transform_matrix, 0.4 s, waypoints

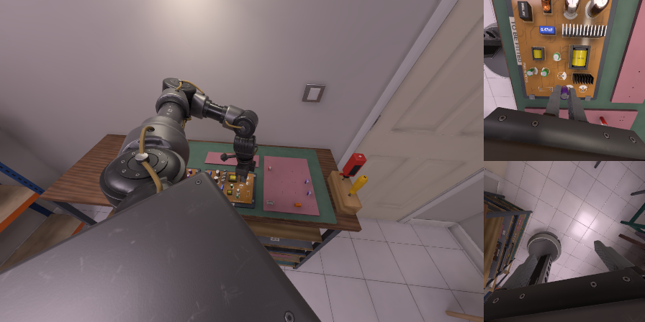R 451 -444 385, 0 0 -100, 0 -100 0, 110. L 378 430 86, 1 0 -100, 80 60 0, 15. Base. Head 54 47. Camera 97 65 689, 40 56 -73, 81 -59 0
right matrix: 1.000 -0.001 0.000 0.451 -0.001 -1.000 0.000 -0.444 0.000 0.000 -1.000 0.385; gripper: 0.110
left matrix: -0.599 0.801 0.006 0.378 0.801 0.599 -0.001 0.430 -0.004 0.004 -1.000 0.086; gripper: 0.015
base: 0.000 0.000 0.000
head: 0.942 0.812

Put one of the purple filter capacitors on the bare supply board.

left matrix: -0.739 0.673 0.001 0.362 0.673 0.739 -0.005 0.435 -0.004 -0.003 -1.000 0.061; gripper: 0.000
head: 0.939 0.813
